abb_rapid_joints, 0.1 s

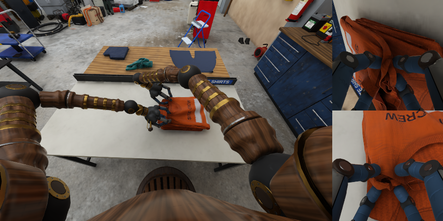R joints -7 83 -120 50 88 -110 -68, 706 -77 99, -19 -75 -63, -64 59 -50, 41, tips 0 -30 179, 30 0 179, 0 30 179, -30 0 179. L joints 44 85 -124 120 83 -14 21, 514 -51 101, 2 -77 -64, -65 47 -59, 31, tips 0 25 178, 23 0 177, 0 -26 178, -24 0 177. Torso joints 383. Base. Head -5 55. Camera 110 -4 796, 57 -5 -82, -9 -100 0
T_ROB_R: MoveAbsJ [-7.1,83.0,-120.4,50.4,88.5,-110.3,-68.4], vmax, fine, tool0;
T_ROB_R: g_MoveTo 40.6;
T_ROB_R: Set_thumb [0.0,-30.0,178.9];
T_ROB_R: Set_index [30.2,0.0,179.2];
T_ROB_R: Set_middle [0.1,30.1,179.2];
T_ROB_R: Set_ring [-30.0,-0.1,179.1];
T_ROB_L: MoveAbsJ [43.6,85.1,-123.9,120.2,82.9,-14.3,20.6], vmax, fine, tool0;
T_ROB_L: g_MoveTo 30.6;
T_ROB_L: Set_thumb [0.0,24.5,178.1];
T_ROB_L: Set_index [23.4,-0.1,177.2];
T_ROB_L: Set_middle [0.1,-25.6,178.0];
T_ROB_L: Set_ring [-24.2,0.4,177.4];
Set_torso [382.8];
Set_base [0.0,0.0,0.0];
Set_head [-5.0,54.9];

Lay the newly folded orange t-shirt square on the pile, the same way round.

T_ROB_R: MoveAbsJ [-8.4,83.4,-120.7,49.0,90.0,-109.2,-68.9], vmax, fine, tool0;
T_ROB_R: g_MoveTo 40.4;
T_ROB_R: Set_thumb [0.0,-30.7,179.2];
T_ROB_R: Set_index [30.4,-0.2,178.9];
T_ROB_R: Set_middle [-0.1,30.6,178.8];
T_ROB_R: Set_ring [-30.6,0.1,179.2];
T_ROB_L: MoveAbsJ [44.4,86.5,-124.4,120.5,86.4,-14.3,17.4], vmax, fine, tool0;
T_ROB_L: g_MoveTo 30.9;
T_ROB_L: Set_thumb [0.0,24.5,178.2];
T_ROB_L: Set_index [24.7,-0.1,177.8];
T_ROB_L: Set_middle [0.0,-26.4,178.1];
T_ROB_L: Set_ring [-24.5,0.4,177.6];
Set_torso [384.2];
Set_base [0.1,0.1,0.0];
Set_head [-5.1,55.0];
